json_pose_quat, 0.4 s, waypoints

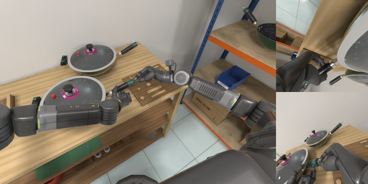R 511 -206 152, 15 88 -45, 99 -16 1, 0, tips 15 43 124, 17 54 124, 7 44 72, -9 40 63, -21 39 57. L 520 -111 106, 97 -25 -2, 14 44 89, 24, tips 14 -27 124, 24 -66 125, 7 -65 125, -10 -43 55, -22 -42 51. Base. Head -22 50. Camera 64 -32 632, 59 -24 -77, -38 -93 0
{"right": {"position": [0.511, -0.206, 0.152], "rotation": [0.337, -0.647, -0.555, -0.401], "gripper": 0.000, "thumb": [0.015, 0.043, 0.124], "index": [0.017, 0.054, 0.124], "middle": [0.007, 0.044, 0.072], "ring": [-0.009, 0.040, 0.063], "little": [-0.021, 0.039, 0.057]}, "left": {"position": [0.520, -0.111, 0.106], "rotation": [0.638, 0.445, 0.561, 0.285], "gripper": 0.024, "thumb": [0.014, -0.027, 0.124], "index": [0.024, -0.066, 0.125], "middle": [0.007, -0.065, 0.125], "ring": [-0.010, -0.043, 0.055], "little": [-0.022, -0.042, 0.051]}, "base": [0.000, 0.000, 0.000], "head": [-0.385, 0.871]}

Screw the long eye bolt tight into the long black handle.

{"right": {"rotation": [0.420, -0.756, -0.392, -0.314], "thumb": [0.015, 0.046, 0.123], "index": [0.017, 0.052, 0.124], "middle": [0.007, 0.044, 0.068], "ring": [-0.010, 0.040, 0.061], "little": [-0.021, 0.040, 0.055]}, "left": {"rotation": [0.638, 0.441, 0.565, 0.283], "gripper": 0.009, "thumb": [0.015, -0.041, 0.120], "index": [0.023, -0.060, 0.124], "middle": [0.006, -0.054, 0.120], "ring": [-0.010, -0.043, 0.056], "little": [-0.021, -0.042, 0.051]}, "base": [0.000, 0.001, 0.000]}
